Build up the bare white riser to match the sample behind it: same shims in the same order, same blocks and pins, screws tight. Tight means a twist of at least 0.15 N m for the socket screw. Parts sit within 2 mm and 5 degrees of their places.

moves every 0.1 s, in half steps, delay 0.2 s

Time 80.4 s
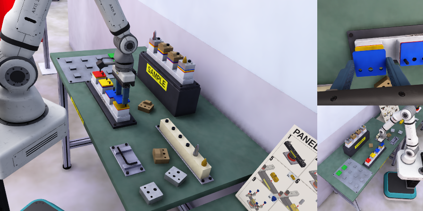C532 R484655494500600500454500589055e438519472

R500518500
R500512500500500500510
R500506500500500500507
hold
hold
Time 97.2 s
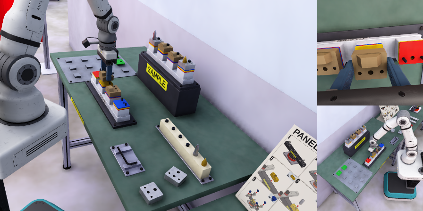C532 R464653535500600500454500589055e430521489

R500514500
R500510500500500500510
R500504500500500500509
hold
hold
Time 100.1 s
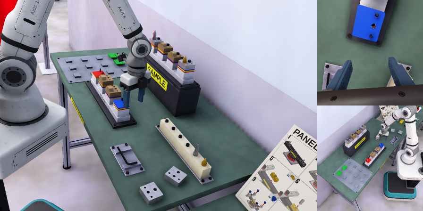C532 R498652480500600501572500569064e442520467

R565524400497568499500
R564524401497568499500
R564526401499566498500
R565526400499566498500
R565524400497568499500
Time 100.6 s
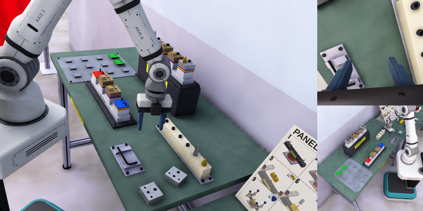C532 R515659453499600501599501512064e457526456

R564524403497566499500
R561526409497562499500
R552526420497554499500
R540524441499540498500
R528524460499528498500
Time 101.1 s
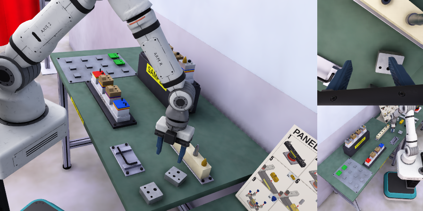C532 R531665427499600500588501453064e470537442

R515520480499516498500
R505514493
R502506499
hold
hold
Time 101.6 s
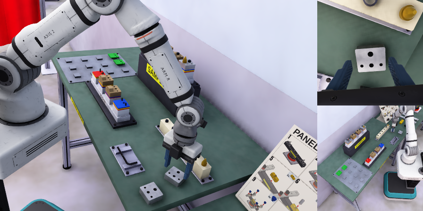C532 R536671419500600500578500438064e476544436

R502510499
R504520498500502500500
R502524499
R500524500
R500518500
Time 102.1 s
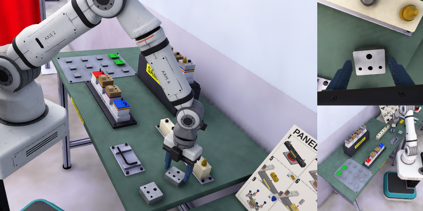C532 R537673419500600500578500437064e477545436

R500510500
hold
hold
R500500500
hold
R500500500500500500460
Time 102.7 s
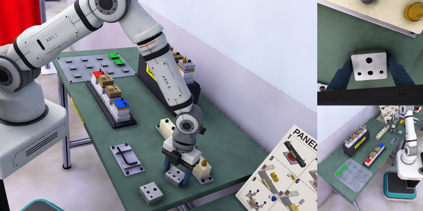C532 R537677419500600500578500437064e479547436

R500500500500500500460
R500500500500500500460
R500500500500500500460
R500496500500500500490
R500482500500500500490
R500462500500500500490
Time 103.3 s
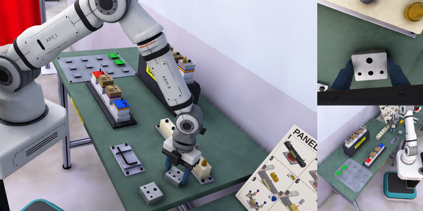C532 R537677419500600500578500437056e479547436

R497442504500496500500
R495430507500490500500
R487444519500480500500
R476464534500468500500
R465480548500452500500
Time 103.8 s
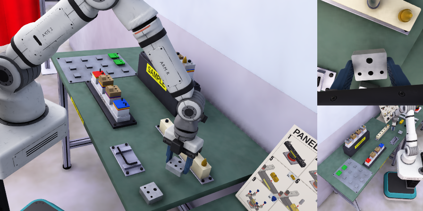C532 R536664420500600500581500442056e473541437

R461484557500440500500
R458484560500436500500
R456484561501436502500
R454486562501436502500
R454486562500436500500
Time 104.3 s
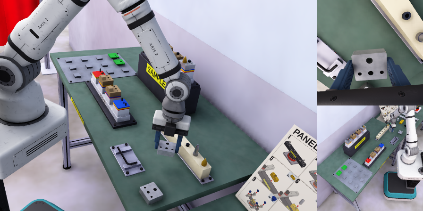C532 R526660435500600500599500489056e465533445

R456484561500436500500
R456484561501436502500
R456486561501436502500
R456486561500436500500
R457484563500436500500
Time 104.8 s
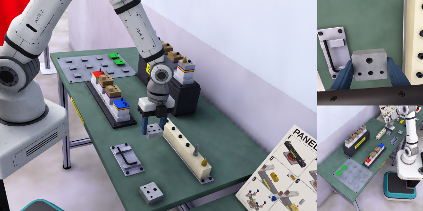C532 R514656452500600500587500549056e456526453

R457484563501436502500
R456486561501436502500
R456486561502436499500
R456486561502436499500
R456486561501436502500
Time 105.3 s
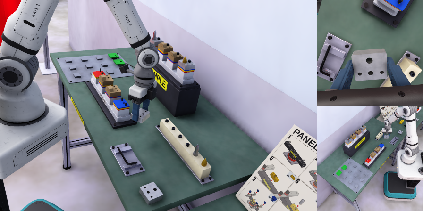C532 R502653469500600499543500590056e447521461

R457486563501436502500
R456488561500436500500
R459490557500440500500
R461494554501446502500
R472502542501458502500
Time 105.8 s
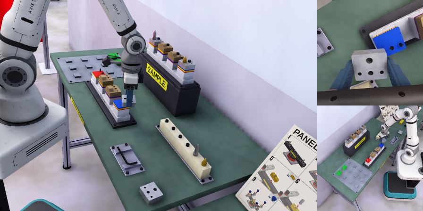C532 R490650486501600500483501599056e437518467

R481508529500470500500
R491510513500484500500
R495508504
R498504501502498499500
hold
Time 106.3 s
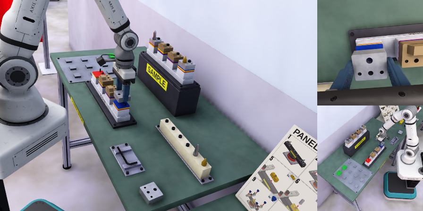C532 R484652494500600499455501589056e435518471

hold
R502504499500502500500
R502512499
R500516500
R500516500
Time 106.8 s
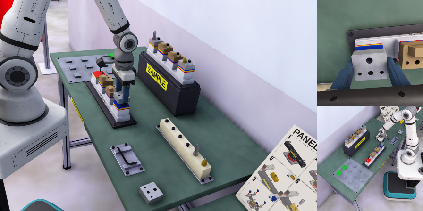C532 R484654495501600500454500589056e436518471

R500514500500500500500
R500512500500500500510
R500504500500500500508
hold
hold
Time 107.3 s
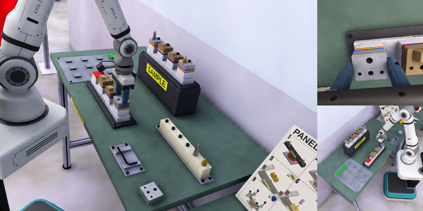C532 R484658494500600500454500589060e440520473

hold
R500500500
hold
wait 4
R500482500
R501464497500502500500
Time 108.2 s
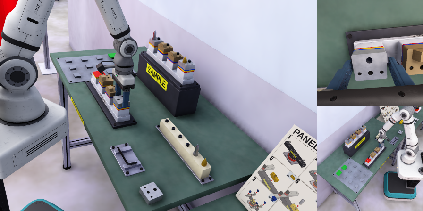C532 R484658494500600500454500589064e440520473

R502458490500510500500
R507462481500518500503
R513478467500532500500
R518496449500546500500
R522506439500556500500
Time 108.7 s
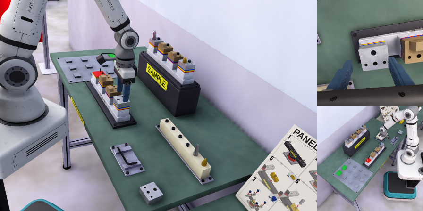C532 R486649492501600500464500593065e434517469

R524510433500562500500
R523512432498564501500
R523512432498564501500
R525514432500564500500
R525514431499564498500
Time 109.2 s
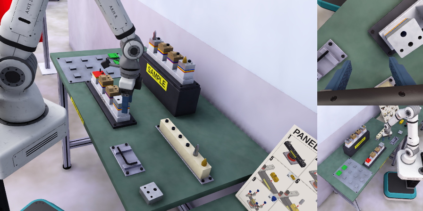C532 R491651474500600500519500598067e437517463

R525514431497564499500
R525514432498564501500
R525514432500564500500
R523516432499564498500
R523514432497564499500
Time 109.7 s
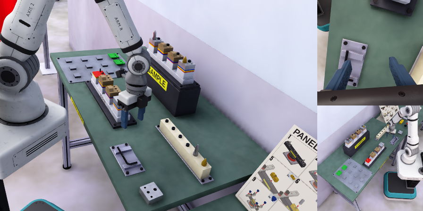C532 R498655455500600500573500569067e444520456

R524514433498564501500
R525516432500564500500
R525516431500564500500
R525514431497564499500
R525514432497564499500
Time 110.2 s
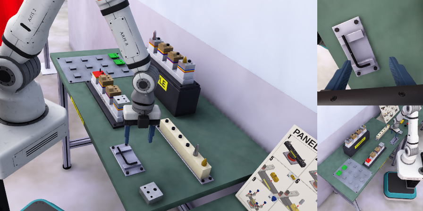C532 R504660436500600501599500514067e452524447

R524514433500564500500
R523514432500564500500
R525514431498564501500
R525516432497564499500
R523516436497560499500
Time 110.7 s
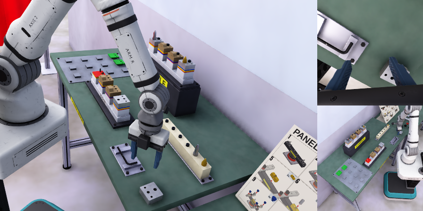C532 R511663417500600501589501454067e459529437

R521516441500556500500
R516518455500542500500
R510522471499528498500
R506518484497516499500
R502510495
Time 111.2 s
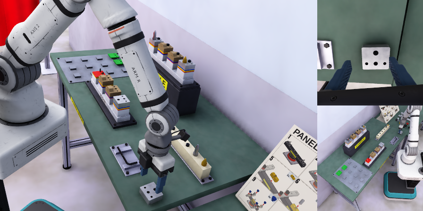C532 R516668402500600501556501417067e464536428

R502506499500500500500
R500502500
hold
hold
hold
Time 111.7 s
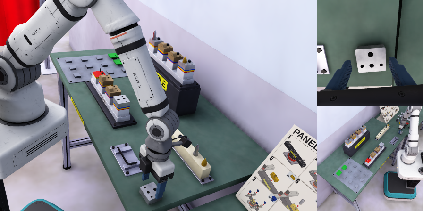C532 R516671400500600500552500415067e466538426

R502510499
R503520496
R503524496
R501522497
R498518501
R500510500
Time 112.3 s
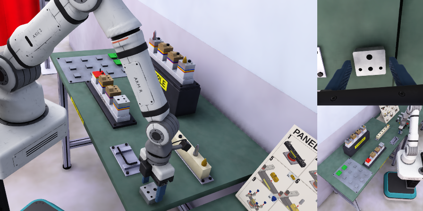C532 R517674400500600500552500415067e468540425

R500504500
hold
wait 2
R500500500500500500460
R500500500500500500460
R500500500500500500460
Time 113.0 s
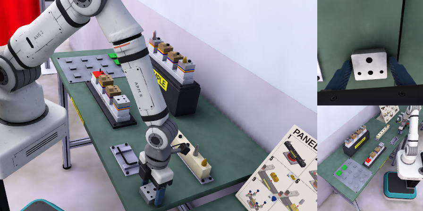C532 R517677400500600500552500415067e470542424

R500500500500500500460
R500500500500500500460
R500500500500500500490
R500490500500500500490
R500472500500500500490
R499450503500498500500
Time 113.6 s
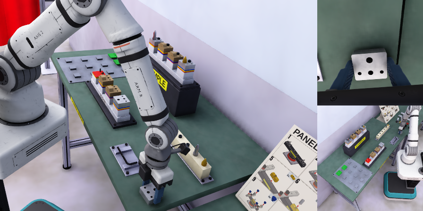C532 R517677400500600500552500415056e470542424

R497430508500496500500
R491434522500488500500
R482454542500476500500
R472472567500464500500
R463476589500450500500
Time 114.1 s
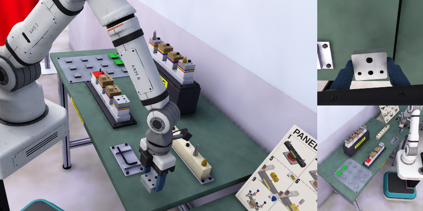C532 R516664402500600500556500417056e462534428

R454476604500440500500
R453476611501436502500
R452478614501436502500
R452478614503436501500
R451476615503434501500
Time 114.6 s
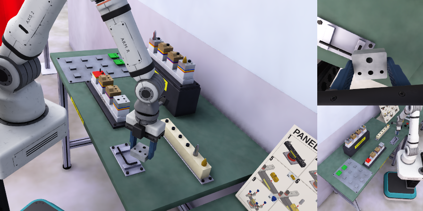C532 R506658427500600499588500453056e452525443

R450476613500434500500
R452478614500434500500
R452478614503434501500
R452478614503436501500
R452480614501436502500
